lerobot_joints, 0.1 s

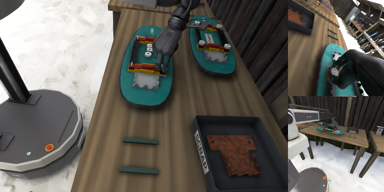R joints -2 85 286 -33 -103 118, 772 -85 919, 0 0 -100, -47 -88 1, 19, tips 11 30 122, 24 63 123, 6 64 123, -8 28 64, -17 31 56. Torso joints 692. Base. Camera 705 -640 1338, 1 68 -73, 99 10 10
{"j1.pos": -1.5, "j2.pos": 84.5, "j3.pos": 286.1, "j4.pos": -32.6, "j5.pos": -102.9, "j6.pos": 117.5, "grip.pos": 20, "thumb_x.pos": 11.2, "thumb_y.pos": 30.2, "thumb_z.pos": 121.7, "index_x.pos": 23.9, "index_y.pos": 63.4, "index_z.pos": 122.9, "middle_x.pos": 5.6, "middle_y.pos": 64.2, "middle_z.pos": 123.5, "ring_x.pos": -7.6, "ring_y.pos": 28.2, "ring_z.pos": 64.3, "little_x.pos": -16.6, "little_y.pos": 30.7, "little_z.pos": 56.2, "t1.pos": 692.0, "forward.pos": 0.0, "left.pos": 0.0, "turn_left.pos": 0.0}

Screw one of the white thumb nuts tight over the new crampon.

{"j1.pos": -1.6, "j2.pos": 84.6, "j3.pos": 286.7, "j4.pos": -32.5, "j5.pos": -103.0, "j6.pos": 117.6, "grip.pos": 6, "thumb_x.pos": 11.2, "thumb_y.pos": 29.2, "thumb_z.pos": 121.7, "index_x.pos": 24.9, "index_y.pos": 63.4, "index_z.pos": 122.9, "middle_x.pos": 5.6, "middle_y.pos": 65.2, "middle_z.pos": 123.5, "ring_x.pos": -7.9, "ring_y.pos": 28.4, "ring_z.pos": 63.5, "little_x.pos": -16.1, "little_y.pos": 30.7, "little_z.pos": 56.9, "t1.pos": 692.1, "forward.pos": 0.2, "left.pos": 0.0, "turn_left.pos": 0.0}
